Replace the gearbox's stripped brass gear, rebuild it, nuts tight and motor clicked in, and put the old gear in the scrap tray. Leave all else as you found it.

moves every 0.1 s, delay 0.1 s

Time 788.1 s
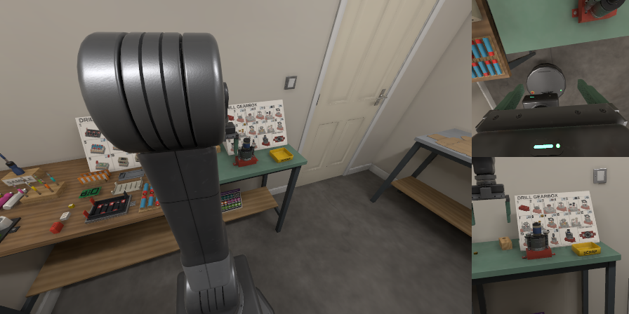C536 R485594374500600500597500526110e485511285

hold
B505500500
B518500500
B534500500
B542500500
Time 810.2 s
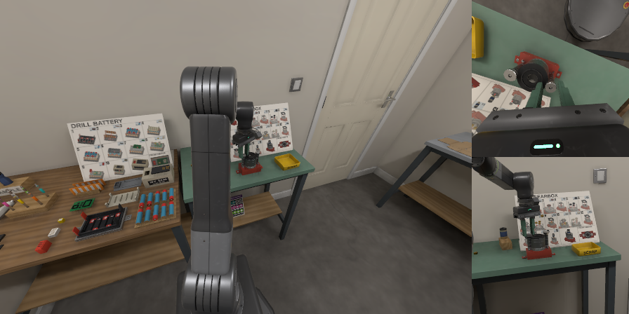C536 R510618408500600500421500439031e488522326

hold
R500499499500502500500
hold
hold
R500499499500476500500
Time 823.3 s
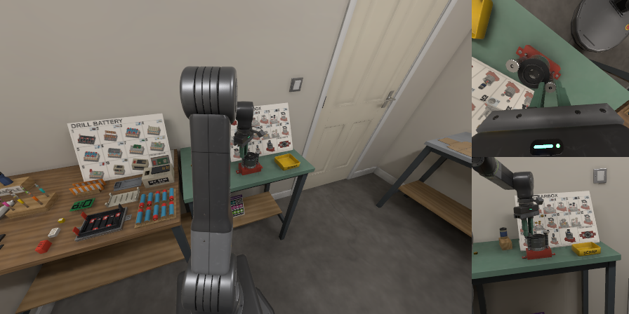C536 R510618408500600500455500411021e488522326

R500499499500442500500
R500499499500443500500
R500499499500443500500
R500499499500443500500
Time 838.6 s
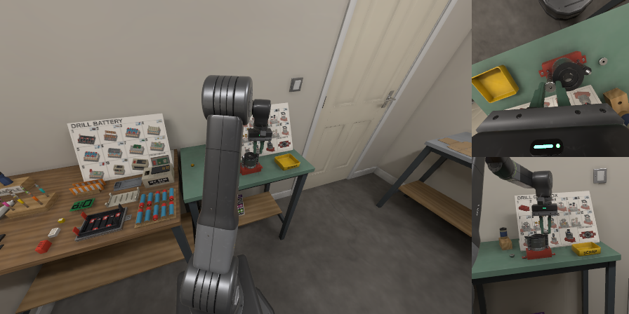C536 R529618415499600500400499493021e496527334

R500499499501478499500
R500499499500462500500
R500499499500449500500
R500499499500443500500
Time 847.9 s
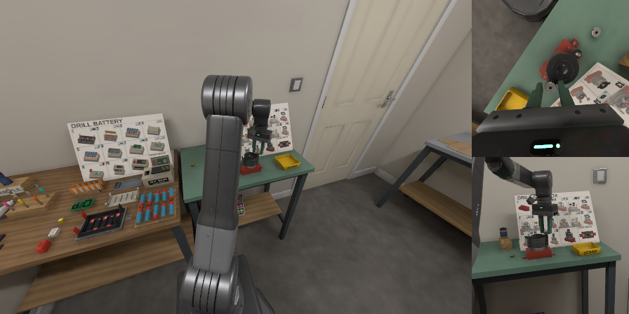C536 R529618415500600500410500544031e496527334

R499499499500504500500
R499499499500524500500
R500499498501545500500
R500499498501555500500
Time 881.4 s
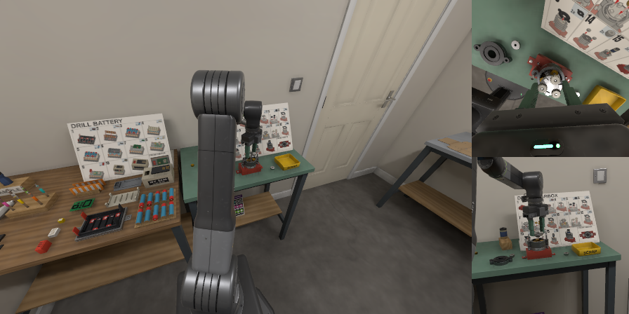C536 R519617411500600500564500577048e492524330

R502476501500505500500
R509479505500518500500
R518483512500532500500
R525492518500545500500
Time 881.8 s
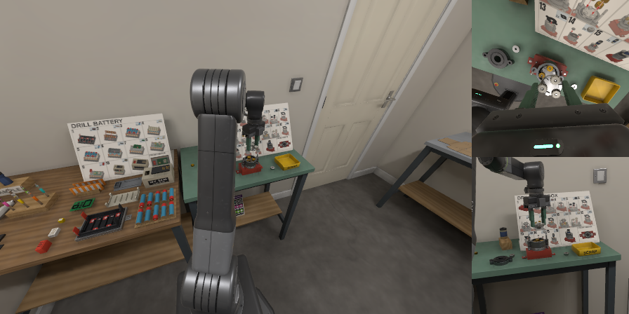C536 R522608413500600500577500564048e493523328

R529501520500553500500
R532512521501557500500
R531523521501556500500
R528536519500551500500
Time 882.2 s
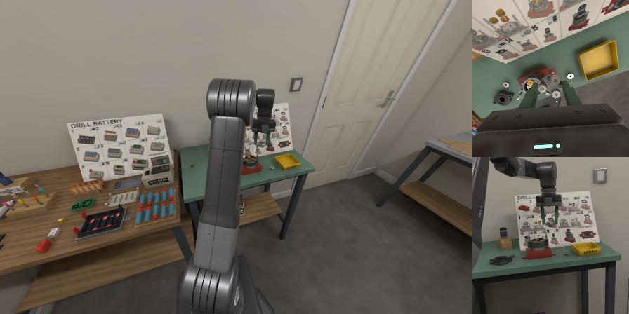C536 R535610422500600500600500492048e498529337

R524545516500544500500
R516547511500530499500
R509543506501517499500
R503535502501508499500
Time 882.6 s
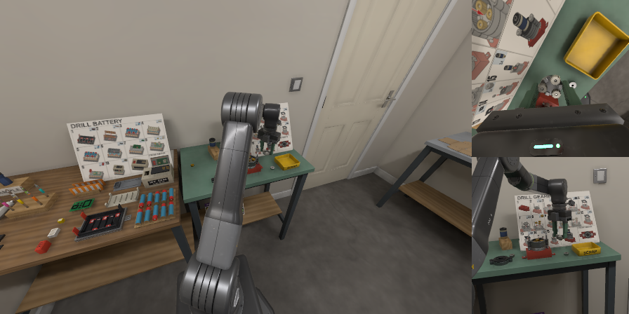C536 R543630428500600499580500441048e504539349

R501526499500503500500
R499517499500501500500
R499513499
R499506499
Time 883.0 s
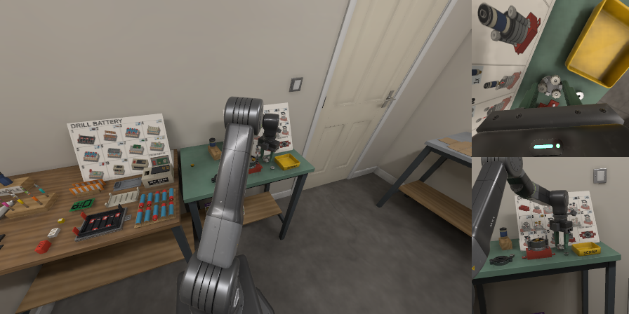C536 R544641429500600500577500436048e506543353

hold
hold
R499499499500500500512
hold
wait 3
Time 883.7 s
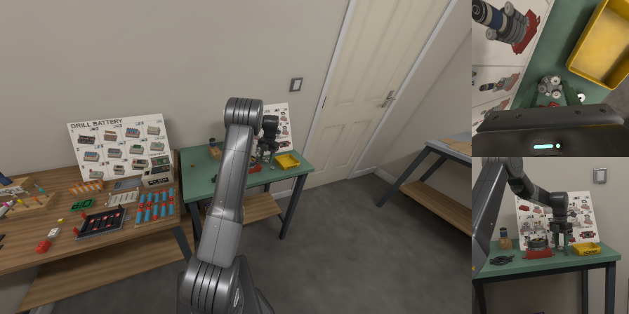C536 R544642429500600500577500436052e506544354

hold
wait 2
R500491499
R499481499501499500500
R496470496501496500500
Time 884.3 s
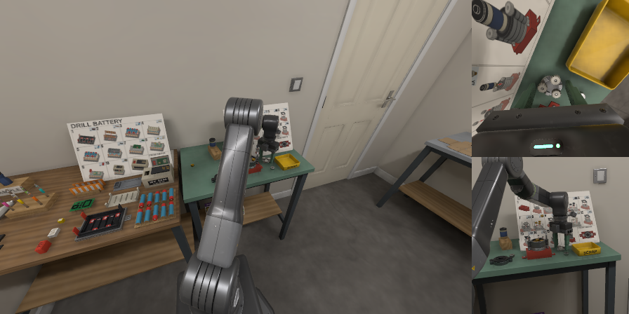C536 R544641429500600500577500436060e506544353

R492463493500491500540
R483457487500481500540
R474456481500471500540
R467460476500463500540
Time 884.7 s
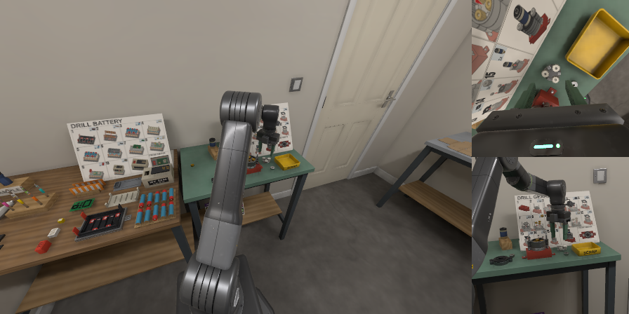C536 R541626426500600500586500449060e503537346

R465467475499459500540
R467477476500461500524
R471485479500466500500
R477493483500473500500
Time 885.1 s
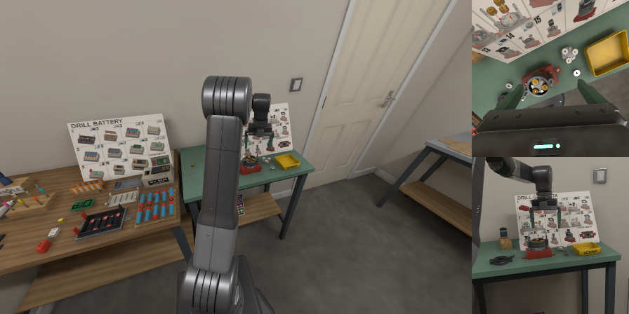C536 R527612417500600500600500503110e495526333

R483500487499480500500
R490506492500488500500
R496508496500495500500
R499505498
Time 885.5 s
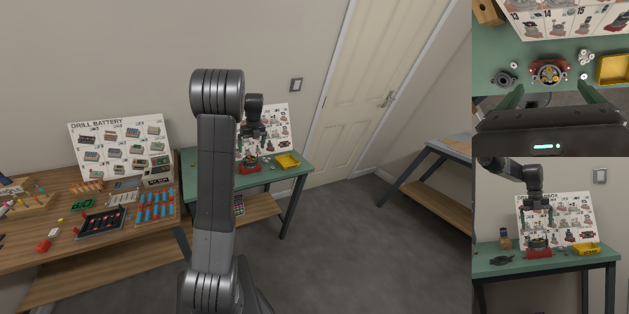C536 R519612411500600500594500533110e492523328

hold
hold
hold
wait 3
R499509499
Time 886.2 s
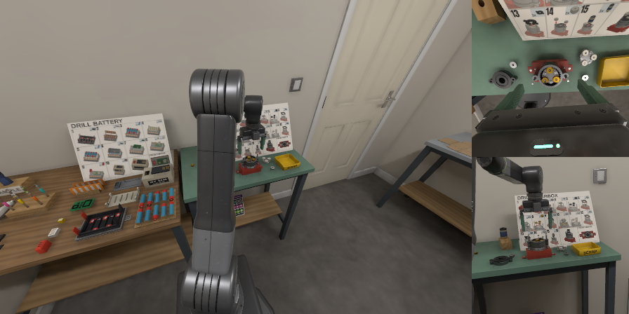C536 R519613411500600500594500534110e492523328

R499518499
R499525498
R500526499
R500523499
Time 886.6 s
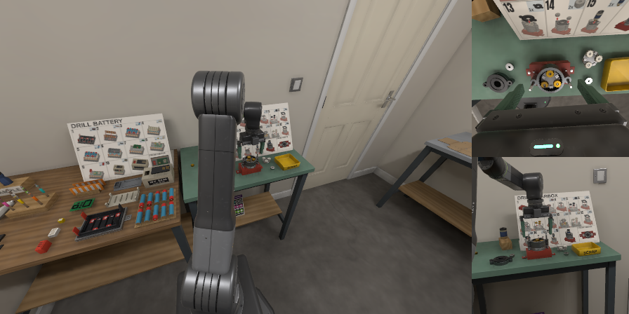C536 R519621411500600500594500534110e492524330

R500516499
R499508498
hold
hold
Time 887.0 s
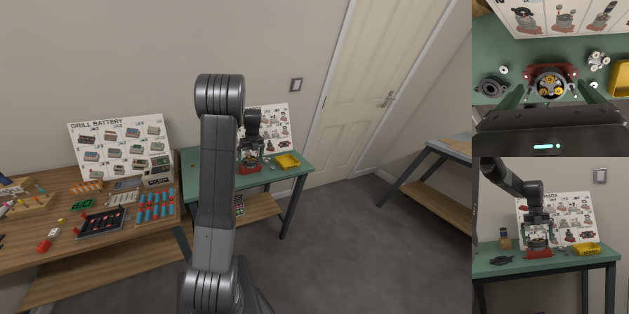C536 R519628411500600500594500534110e493526333

R500499499500500500460
R500499499500500500460
R500499499500500500460
hold
R499499499500500500490
R499499499500500500490
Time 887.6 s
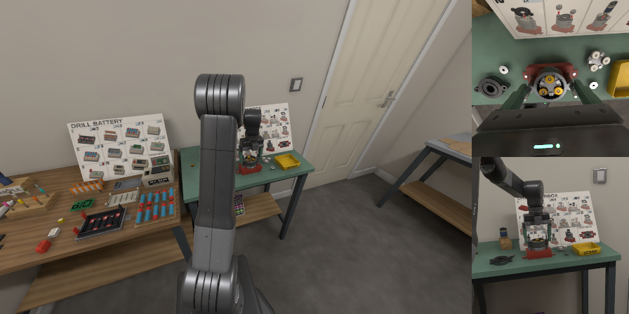C536 R519628411500600500594500534096e493526333

R500499499500500500490
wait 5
R499492498
R499484498
R500479499
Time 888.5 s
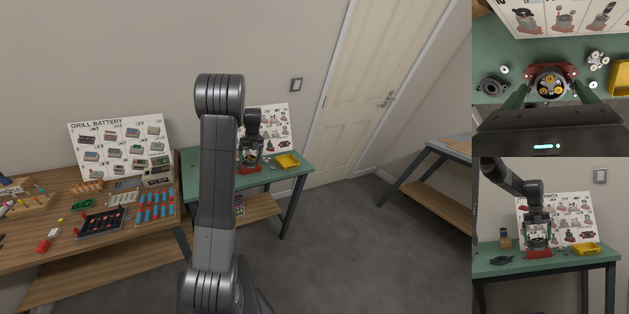C536 R519626411500600499594500534096e492526333

R500478499
R499477499
R499477499
R496478499
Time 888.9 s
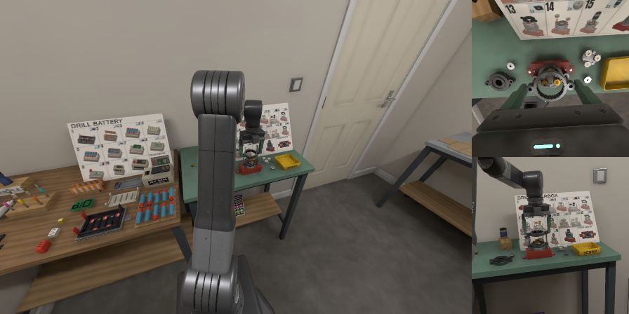C536 R519617411500600500594500534096e492524330

R491480500
R476486501
R461493502
R451503503
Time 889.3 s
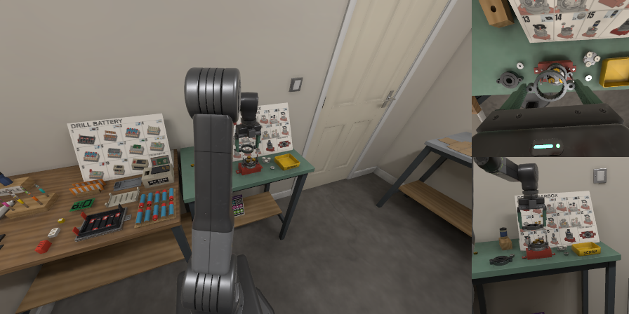C536 R512610412500600500594500534096e490522327

R448511503
R448519503
R451524502501499500500
R455530502
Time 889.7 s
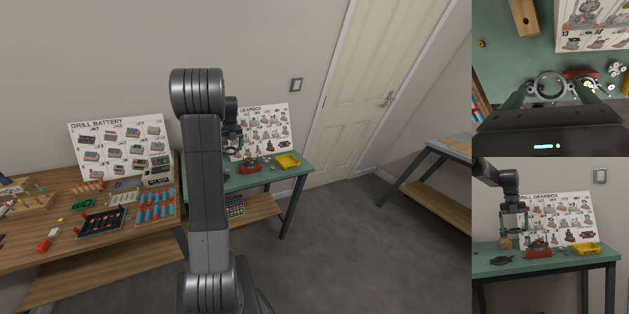C536 R491616413501600500594500534096e482523328

R459534502
R467538502500500501500
R476538501
R487533500
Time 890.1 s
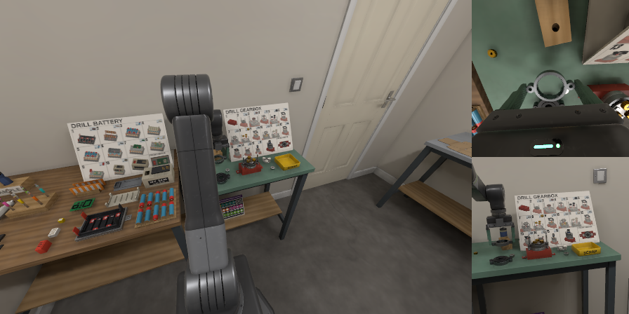C536 R475632415500600500594500535096e475526333

R495525499
R499518499
R500512499
R500506499
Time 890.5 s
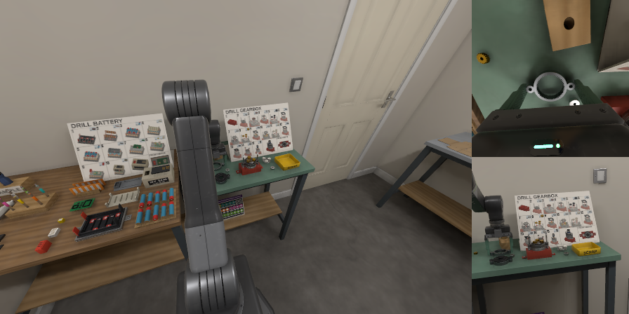C536 R472642415500600500594500535096e473530338

hold
hold
R500500499500500500514
hold
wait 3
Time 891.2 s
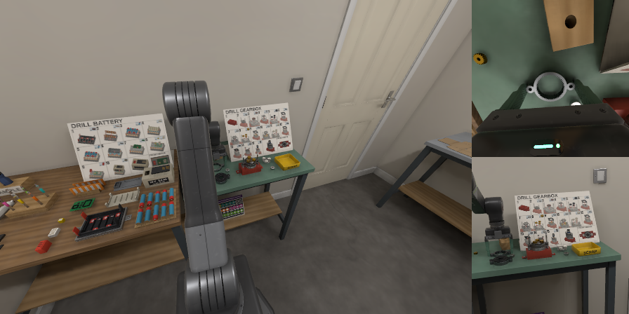C536 R472643415500600500594500535100e472531339

hold
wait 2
R500491500
R501481500
R503468499500502500500
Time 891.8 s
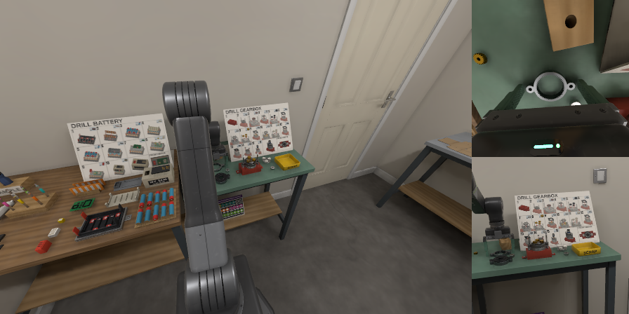C536 R472643415500600500594500535110e472530339

R507460497500505500460
R517454496500512500460
R528452495500520500460
R538458493500528500460
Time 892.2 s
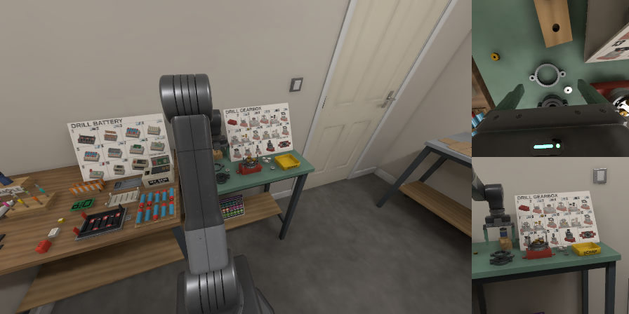C536 R476627414500600500596500527109e476525332

R546465491500534500460
R551475491500538500460
R553482491500539500464
R549491491499536500500
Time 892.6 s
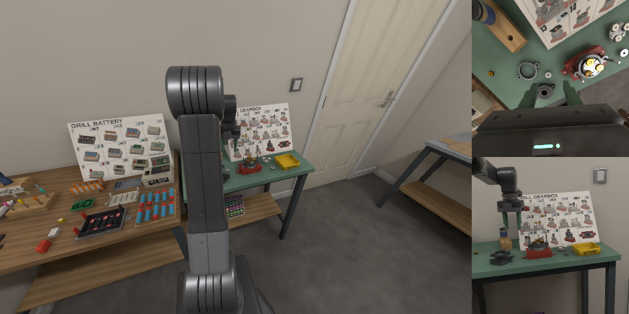C536 R494611411500600500598500479040e483521325

R542497492500532499500
R533503493500525499500
R524506494500518500500
R514509496500510500500
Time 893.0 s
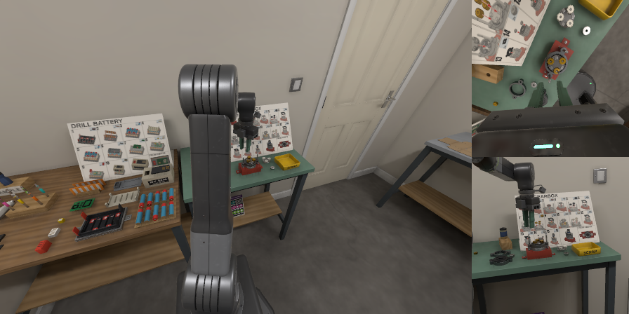C536 R513610408500600500577500437026e489521324

R505509498500504499500
R500506499
R499502499500500500500
hold
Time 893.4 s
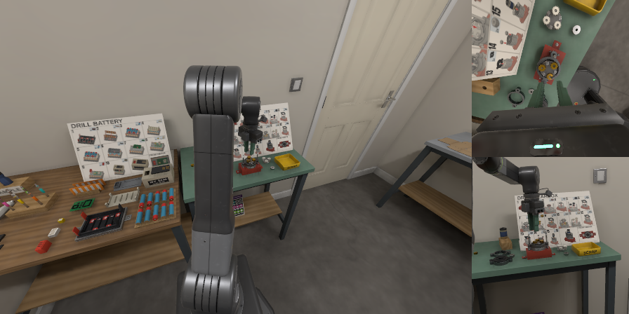C536 R516613407500600500571500429026e491521325

hold
hold
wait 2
R499507500
R499515500
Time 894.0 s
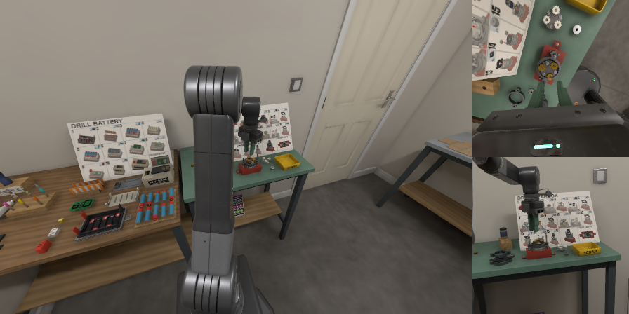C536 R516614408500600500571500429026e491521325

R500521499
R500522499
R500519499
R499515499
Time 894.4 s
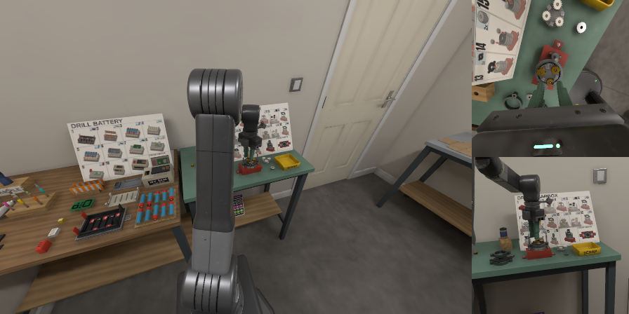C536 R516623408500600500571500429026e491523328

R499507498
hold
R500499499
R500499499500500500487
hold
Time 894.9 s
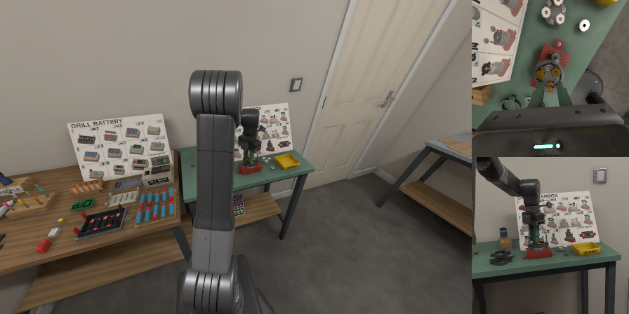C536 R516626408500600500571500429026e491524330

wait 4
R500499499500500500496
hold
hold
R499491499
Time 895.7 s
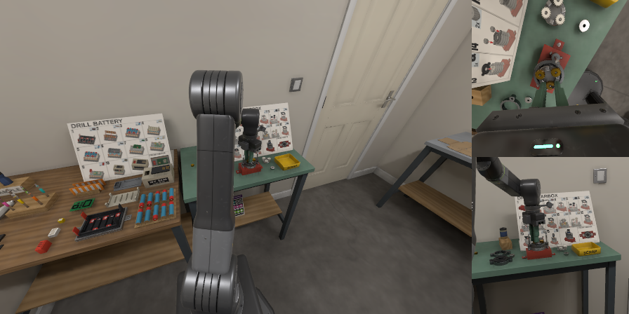C536 R516626408500600500571500429016e491524330

R499483499
R499477499
R500475499
R502478500500499500500
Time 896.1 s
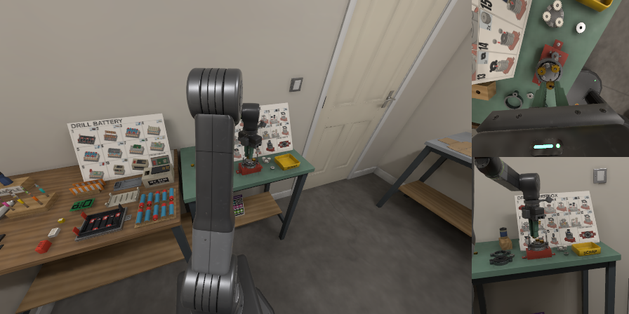C536 R516619408500600500571500429016e491523327

R507482501500496500500
R518488504500490500500
R530492507500484500500
R543497511500478500500
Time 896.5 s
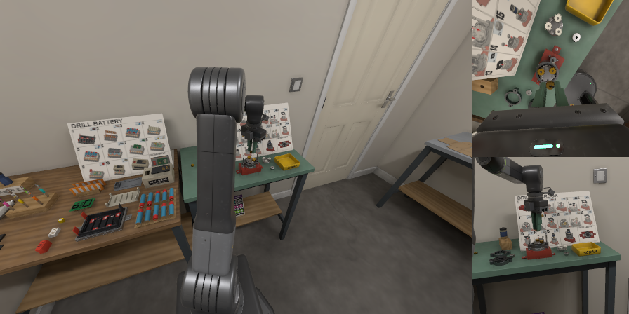C536 R522612409500600500578500437016e492522326

R551500514501473500500
R556504516501471499500
R557507515500470499500
R556511515500470499500
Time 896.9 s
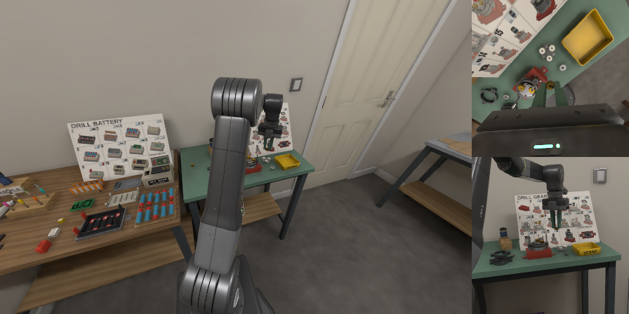C536 R544613416500600500596500472016e501528335

R554514515500471500500
R549518513501473500500
R542521511501477499500
R529523508501483499500
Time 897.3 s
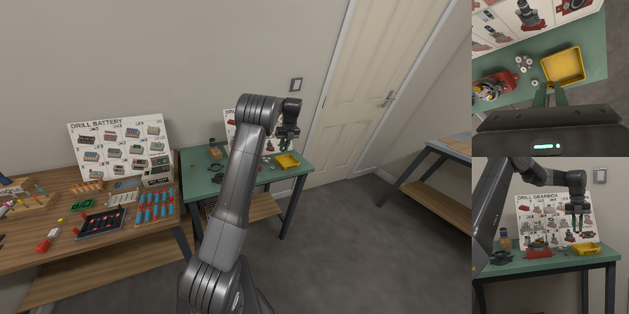C536 R566620422499600500599501513016e514540346

R518523505500490499500
R508519502500495499500
R502513499
R500506498
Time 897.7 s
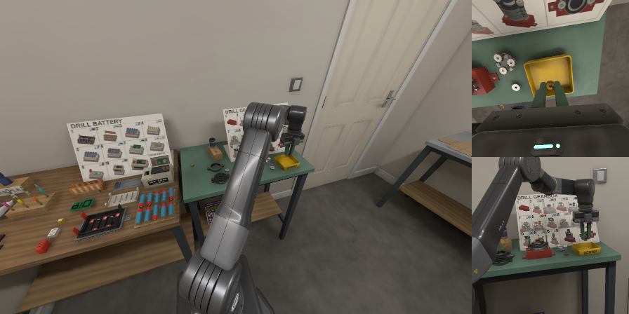C536 R573629424500600499596500526016e520547351

hold
R499499499
hold
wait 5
R500506499
